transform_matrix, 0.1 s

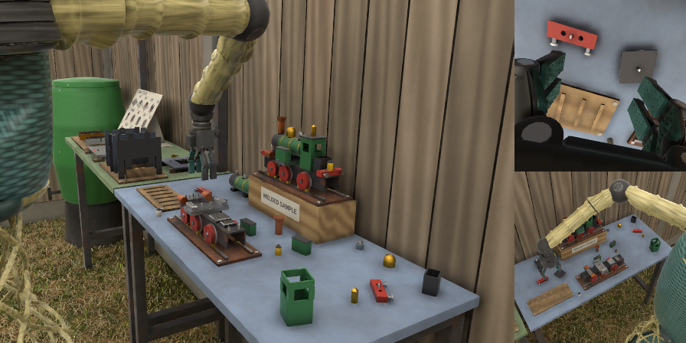R 773 210 90, -1 -1 -100, -24 -97 1, 88. Base. Camera -166 -903 484, 71 65 -26, 68 -73 2
matrix: 0.970 -0.243 -0.009 0.773 -0.243 -0.970 -0.007 0.210 -0.007 0.009 -1.000 0.090; gripper: 0.088
base: 0.000 0.000 0.000

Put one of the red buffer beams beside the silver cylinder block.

matrix: 0.972 -0.235 0.000 0.803 -0.235 -0.972 0.001 0.239 0.000 -0.001 -1.000 0.070
